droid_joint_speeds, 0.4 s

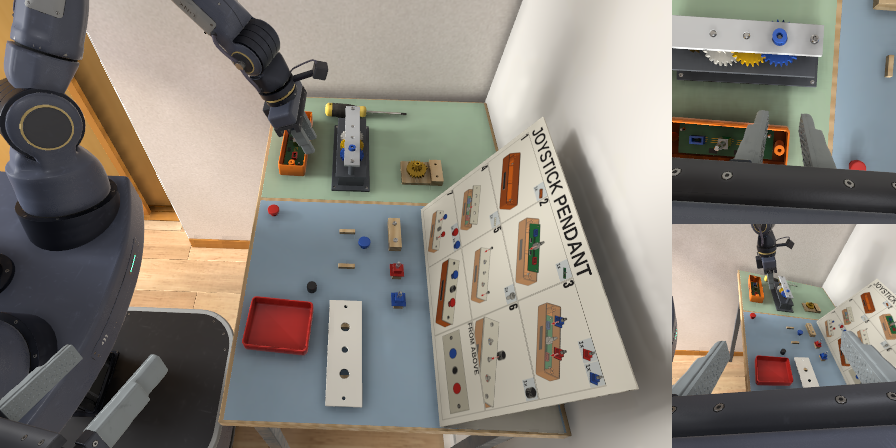R joints 35 -6 1 125 53 80 27, 330 -191 1121, 32 89 -32, 90 -18 40, 110. L joints 45 26 31 113 122 -27 24, 472 339 900, 37 -1 -93, -3 -100 0, 30. Torso joints 514. Base. Camera 543 -302 1524, -1 57 -82, 100 4 1

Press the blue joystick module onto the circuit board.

[0.00, 0.00, 0.00, 0.00, 0.00, 0.00, 0.00, 0.00, -0.73, 0.28, -0.12, -0.21, -0.27, -0.28, 0.75, 0.73, 0.000, 0.000, 0.000, 0.000]
